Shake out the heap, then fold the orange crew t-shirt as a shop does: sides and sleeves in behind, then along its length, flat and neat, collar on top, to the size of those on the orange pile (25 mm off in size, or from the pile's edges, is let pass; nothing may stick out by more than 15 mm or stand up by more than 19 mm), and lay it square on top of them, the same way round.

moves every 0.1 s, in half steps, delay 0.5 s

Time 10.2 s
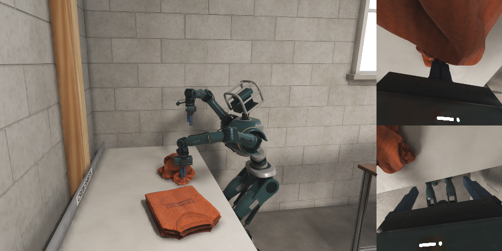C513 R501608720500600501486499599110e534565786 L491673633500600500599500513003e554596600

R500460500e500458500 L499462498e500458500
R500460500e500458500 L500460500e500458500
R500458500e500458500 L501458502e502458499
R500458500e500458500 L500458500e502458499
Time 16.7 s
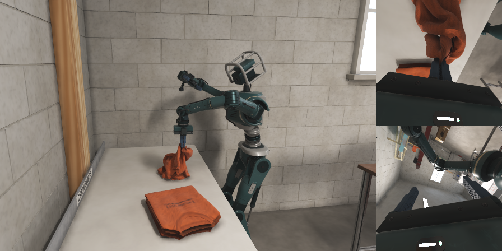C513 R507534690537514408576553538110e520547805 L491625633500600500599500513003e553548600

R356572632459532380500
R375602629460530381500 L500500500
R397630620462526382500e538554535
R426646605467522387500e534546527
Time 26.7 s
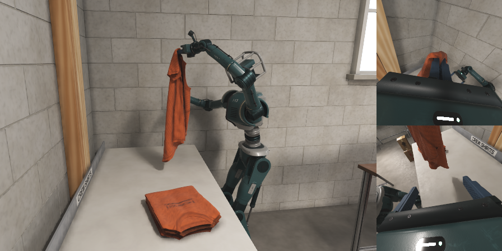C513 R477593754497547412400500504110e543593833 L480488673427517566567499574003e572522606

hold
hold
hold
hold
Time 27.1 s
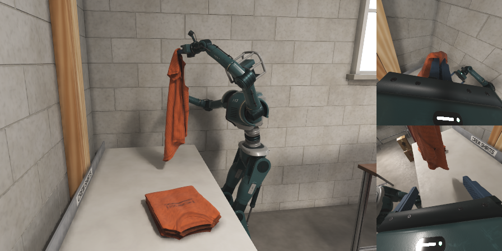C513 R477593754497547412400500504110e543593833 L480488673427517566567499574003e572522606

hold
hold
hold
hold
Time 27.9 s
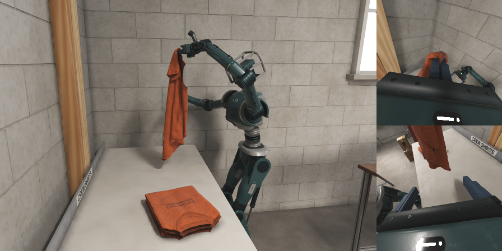C513 R477593754497547412400500504110e543593833 L480488673427517566567499574003e572522606

hold
hold
hold
hold
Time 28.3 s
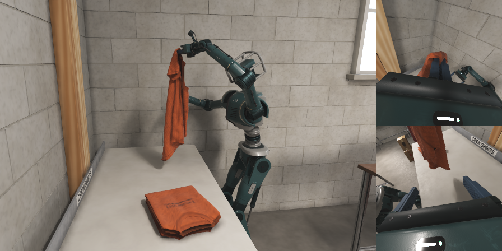C513 R477593754497547412400500504110e543593833 L480488673427517566567499574003e572522606

hold
hold
hold
B498502494
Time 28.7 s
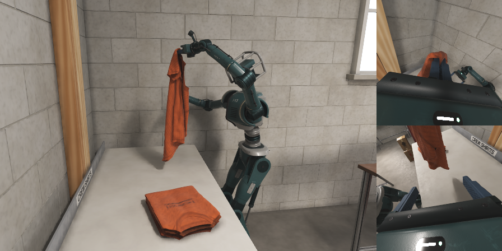C513 R477593754497547412400500504110e543593833 L480488673427517566567499574003e572522606

B496507484
B495513472
B493519461
B491524451
B490528442
B489532435
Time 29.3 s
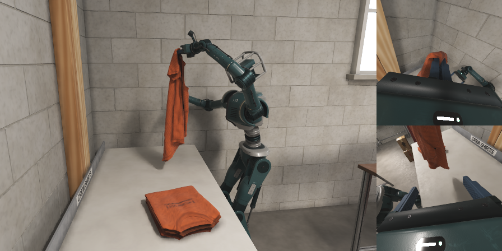C513 R478593755496547412400500505110e544593833 L479488674428517567568499573003e572522606

B488535429
R499500498 B488537425
B488538421
B488538421
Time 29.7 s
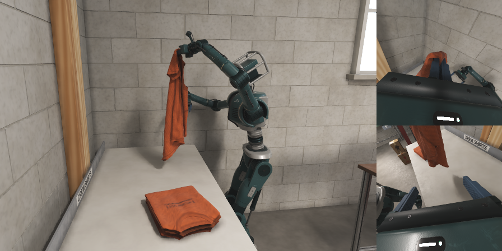C513 R488593762485547413401500517110e560593832 L480488682436518575576499565003e564522603

B487537422
B487536424
B488534428
B490532434
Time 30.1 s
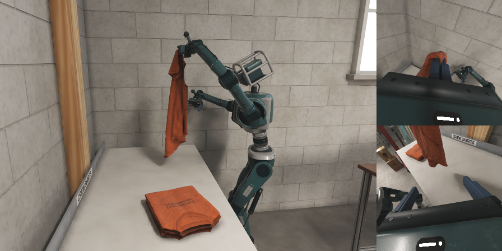C513 R507593771467547418407500538110e592593824 L482488694454517587588499547003e548522600

B491528442
B491524451
B493518461
B495513471
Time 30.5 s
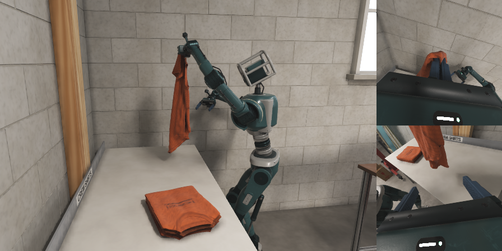C513 R529593777449547428419500558110e624593809 L488488708475517595597499526003e530522601

B497508483
hold
hold
hold
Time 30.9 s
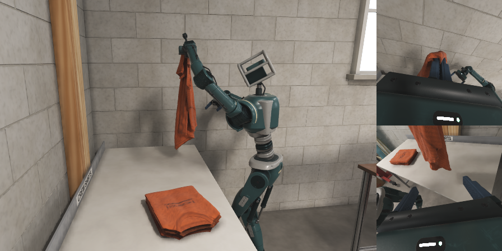C513 R545593777438547437429500571110e646593793 L493488716491517598600499509003e517522604

hold
hold
hold
hold
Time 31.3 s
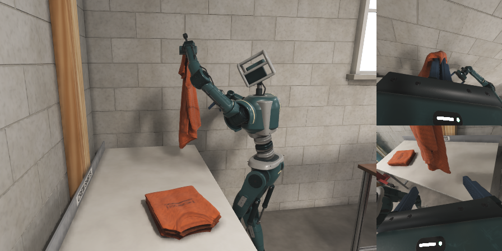C513 R550593777435547440432500574110e652593786 L494488718495517598600499505003e512522606

hold
hold
hold
hold
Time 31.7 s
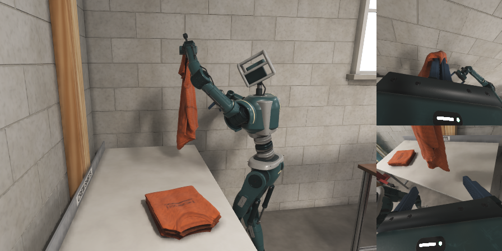C513 R550593777435547440432500573110e652593787 L494488718495517598600499505003e513522606

hold
hold
hold
hold
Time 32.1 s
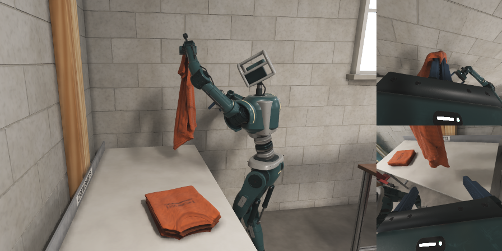C513 R550593777435547440432500573110e652593786 L494488718495517598600499505003e513522606

hold
hold
hold
hold
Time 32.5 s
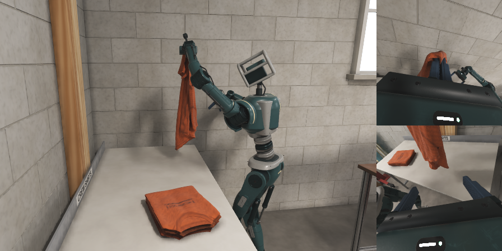C513 R550593777435547440432500573110e652593786 L494488718495517598600499505003e513522606

hold
hold
hold
hold
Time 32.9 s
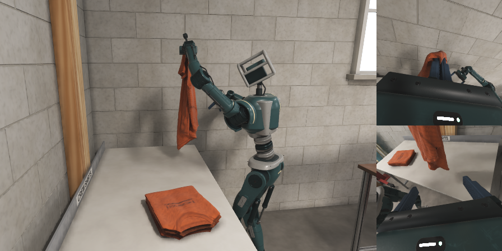C513 R550593777435547440432500573110e652593786 L494488718495517598600499505003e513522606

hold
hold
hold
hold
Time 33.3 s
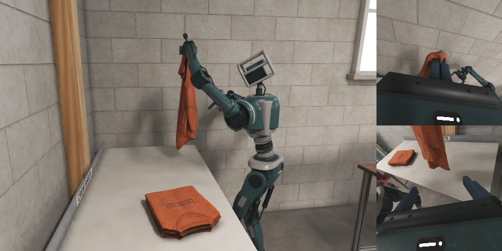C513 R550593777435547440432500573110e652593786 L494488718495517598600499505003e513522606

hold
hold
hold
hold
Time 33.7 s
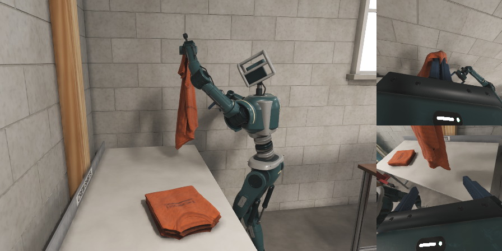C513 R550593777435547440432500573110e652593786 L494488718495517598600499505003e513522606

hold
hold
hold
hold
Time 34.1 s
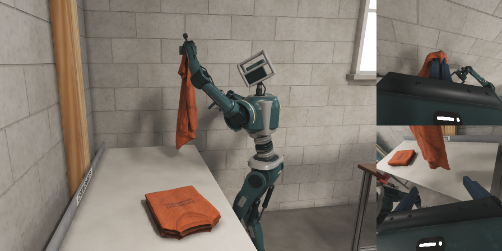C513 R550593777435547440432500573110e652593786 L494488718495517598600499505003e513522606

hold
hold
hold
hold
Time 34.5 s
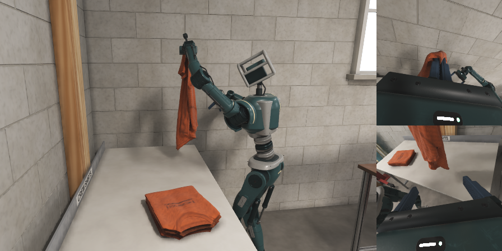C513 R550593777435547440432500573110e652593786 L494488718495517598600499505003e513522606

hold
hold
hold
hold
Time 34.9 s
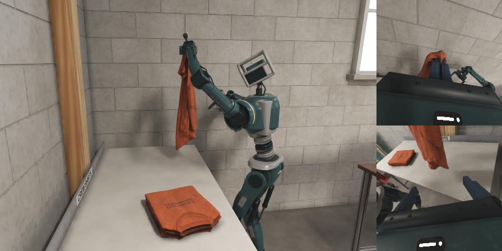C513 R550593777435547440432500573110e652593786 L494488718495517598600499505003e513522606

hold
hold
hold
hold
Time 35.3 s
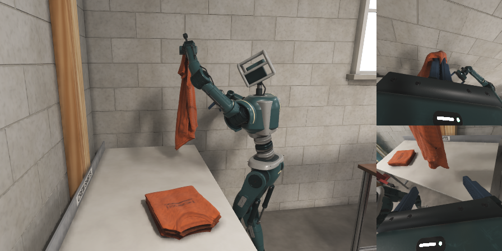C513 R550593777435547440432500573110e652593786 L494488718495517598600499505003e513522606

hold
hold
hold
hold
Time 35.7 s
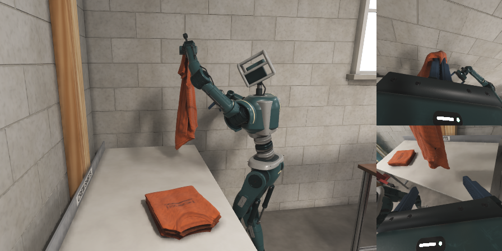C513 R550593777435547440432500573110e652593786 L494488718495517598600499505003e513522606

hold
hold
hold
L500500500
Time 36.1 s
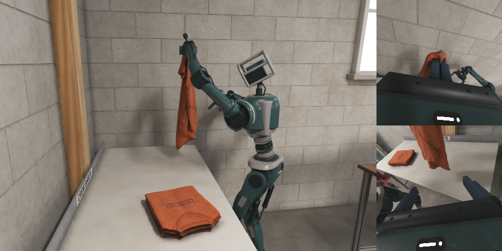C513 R550593777435547440432500573110e652593786 L494488718495517598600499505003e513522606

L496502500500496500500
L491506500500492500500
L486510498502488499500
L479514498503484501500
L471516492503480501500
L465518489503476501500
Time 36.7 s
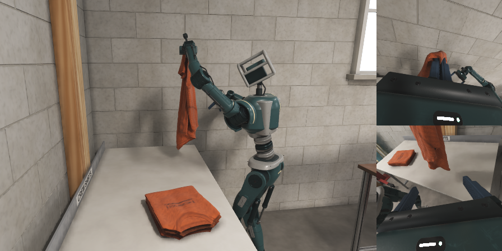C513 R550593777435547440432500573110e652593786 L494488718495517598600499505003e513522606

L460516482502472499500e530480476
L454516476503470501500e537476476
L450516467503468501500
L443516459503466501500
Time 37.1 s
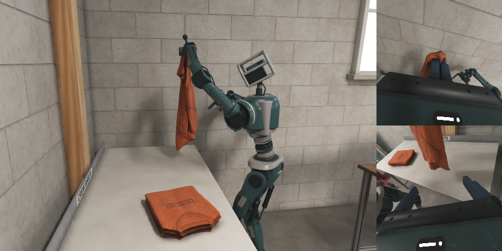C513 R550593777435547440432500573110e652593786 L491490718487517598599499514003e514521603

L440514448503464501500
L437512433503462501500
L433510417504460503500e561474474
L431508400504458503500e564476472
